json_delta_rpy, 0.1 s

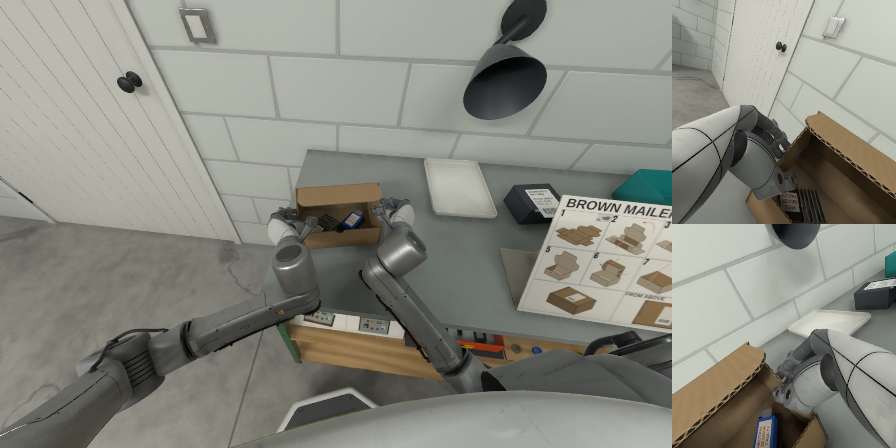R 589 -246 894, 77 32 -55, 39 -92 1, 2, tips 17 41 133, 25 61 136, 7 58 135, -11 46 60. L 601 -30 892, 64 -54 -55, -64 -77 0, 31, tips 15 -27 134, 25 -77 135, 7 -73 135, -11 -45 67. Base. Head -13 51. Camera 128 -18 1441, 61 -14 -78, -23 -97 0

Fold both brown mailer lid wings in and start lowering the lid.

{"right": {"position": {"x": -0.3, "y": 0.2, "z": 0.2}, "grip": 0.00}, "left": {"position": {"x": -7.8, "y": 10.5, "z": 7.8}, "rotation": {"roll": 1.3, "pitch": 1.3, "yaw": -1.2}, "grip": 0.49, "thumb": {"thumb_x": -0.6, "thumb_y": 3.3, "thumb_z": 0.0}, "index": {"index_x": 0.6, "index_y": -1.6, "index_z": 0.8}, "middle": {"middle_x": 0.0, "middle_y": -3.3, "middle_z": 0.5}, "ring": {"ring_x": 0.0, "ring_y": 0.3, "ring_z": 1.2}}}
